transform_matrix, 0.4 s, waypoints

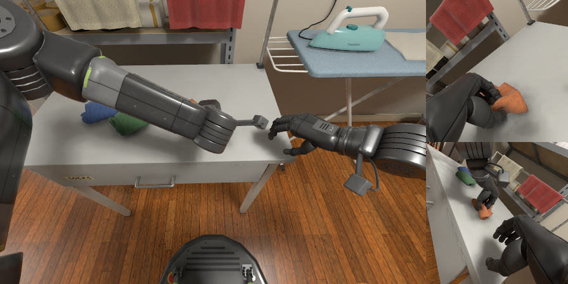R 409 -185 878, 28 27 -92, 65 65 39, 40, tips 15 19 125, 21 74 125, 4 75 125, -13 75 122, -27 77 109. L 502 0 847, 25 4 -97, -96 -12 -25, 17, tips 15 -31 125, 21 -62 126, 4 -63 125, -13 -62 122, -27 -63 109. Base. Head 0 46. Camera 153 -2 1252, 57 0 -82, 0 -100 0
right matrix: -0.709 0.648 0.276 0.409 0.705 0.654 0.275 -0.185 -0.002 0.390 -0.921 0.878; gripper: 0.040; thumb: 0.015 0.019 0.125; index: 0.021 0.074 0.125; middle: 0.004 0.075 0.125; ring: -0.013 0.075 0.122; little: -0.027 0.077 0.109
left matrix: 0.124 -0.960 0.252 0.502 -0.992 -0.119 0.035 0.000 -0.004 -0.254 -0.967 0.847; gripper: 0.017; thumb: 0.015 -0.031 0.125; index: 0.021 -0.062 0.126; middle: 0.004 -0.063 0.125; ring: -0.013 -0.062 0.122; little: -0.027 -0.063 0.109
base: 0.000 0.000 0.000
head: -0.001 0.797

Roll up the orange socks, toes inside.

right matrix: -0.709 0.648 0.277 0.409 0.705 0.654 0.275 -0.185 -0.003 0.390 -0.921 0.878; thumb: 0.015 0.020 0.124; index: 0.021 0.075 0.125; ring: -0.012 0.075 0.121
left matrix: 0.125 -0.960 0.250 0.506 -0.992 -0.120 0.034 0.000 -0.003 -0.252 -0.968 0.847; gripper: 0.000; thumb: 0.015 -0.040 0.124; index: 0.021 -0.050 0.125; middle: 0.004 -0.054 0.126; ring: -0.013 -0.053 0.122; little: -0.028 -0.054 0.109
